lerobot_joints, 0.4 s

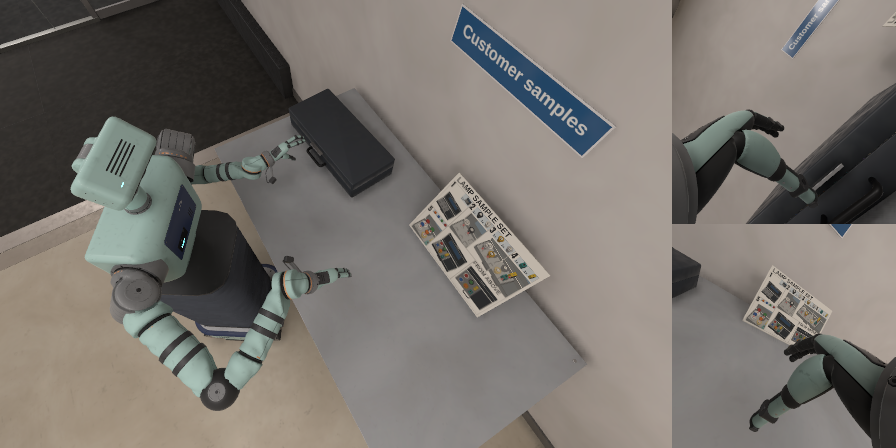R joints 64 55 -58 113 61 -69 87, 537 -91 199, 13 24 -96, 96 21 18, 81, tips 13 -10 103, 18 89 104, 3 89 105. L joints -23 15 6 132 -45 -44 81, 372 443 150, 66 49 -56, -45 -34 -83, 81, tips 12 10 103, 18 -89 104, 4 -90 105. Torso joints 294. Base. Camera 578 -394 1207, -3 43 -90, 100 4 -2
{"right_j1.pos": 63.8, "right_j2.pos": 55.3, "right_j3.pos": -58.2, "right_j4.pos": 113.0, "right_j5.pos": 60.9, "right_j6.pos": -69.2, "right_j7.pos": 86.9, "right_grip.pos": 100, "right_thumb_x.pos": 12.7, "right_thumb_y.pos": -10.5, "right_thumb_z.pos": 103.2, "right_index_x.pos": 17.8, "right_index_y.pos": 89.0, "right_index_z.pos": 104.0, "right_middle_x.pos": 2.9, "right_middle_y.pos": 89.0, "right_middle_z.pos": 105.3, "left_j1.pos": -22.9, "left_j2.pos": 15.2, "left_j3.pos": 6.2, "left_j4.pos": 131.6, "left_j5.pos": -45.2, "left_j6.pos": -44.1, "left_j7.pos": 81.1, "left_grip.pos": 100, "left_thumb_x.pos": 12.3, "left_thumb_y.pos": 10.4, "left_thumb_z.pos": 102.9, "left_index_x.pos": 18.1, "left_index_y.pos": -89.3, "left_index_z.pos": 104.2, "left_middle_x.pos": 3.5, "left_middle_y.pos": -89.7, "left_middle_z.pos": 105.3, "t1.pos": 294.0, "forward.pos": 0.0, "left.pos": 0.0, "turn_left.pos": 0.0}

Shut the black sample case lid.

{"right_j1.pos": 64.2, "right_j2.pos": 54.3, "right_j3.pos": -58.5, "right_j4.pos": 111.4, "right_j5.pos": 61.0, "right_j6.pos": -69.0, "right_j7.pos": 86.2, "right_grip.pos": 100, "right_thumb_x.pos": 12.8, "right_thumb_y.pos": -10.6, "right_thumb_z.pos": 103.6, "right_index_x.pos": 17.7, "right_index_y.pos": 89.1, "right_index_z.pos": 103.9, "right_middle_x.pos": 3.0, "right_middle_y.pos": 89.2, "right_middle_z.pos": 105.3, "left_j1.pos": -22.0, "left_j2.pos": 15.6, "left_j3.pos": 6.4, "left_j4.pos": 130.5, "left_j5.pos": -44.7, "left_j6.pos": -44.2, "left_j7.pos": 81.0, "left_grip.pos": 100, "left_thumb_x.pos": 12.6, "left_thumb_y.pos": 10.1, "left_thumb_z.pos": 103.6, "left_index_x.pos": 17.3, "left_index_y.pos": -89.2, "left_index_z.pos": 103.6, "left_middle_x.pos": 3.9, "left_middle_y.pos": -89.2, "left_middle_z.pos": 105.6, "t1.pos": 294.1, "forward.pos": -77.8, "left.pos": -59.8, "turn_left.pos": -0.1}
